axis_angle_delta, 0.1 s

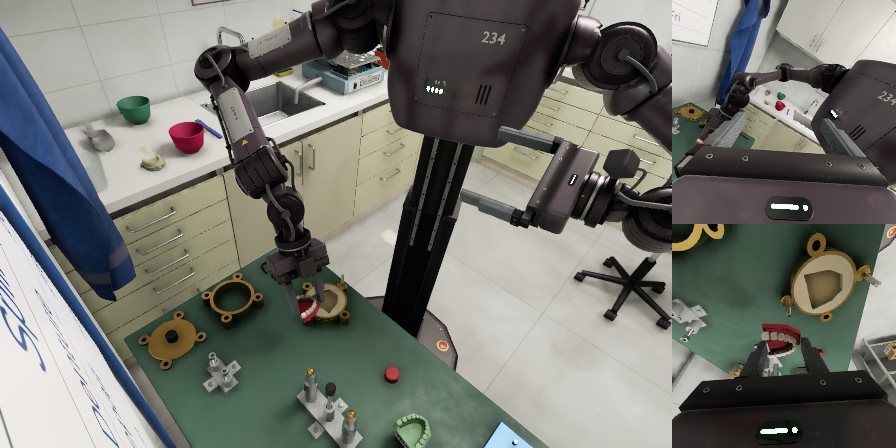R 432 -169 991, 24 32 -92, -81 59 0, 48. L 343 78 1339, -29 -95 -7, -87 23 44, 110. Camera 860 34 1631, -70 -25 -67, -37 93 4

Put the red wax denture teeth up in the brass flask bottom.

right position: -3.8 0.5 -0.1; rotation: 0.08 0.04 1.00 8.0; gripper: 4.6
left position: 0.0 0.0 0.0; rotation: 0.14 -0.95 0.28 0.1
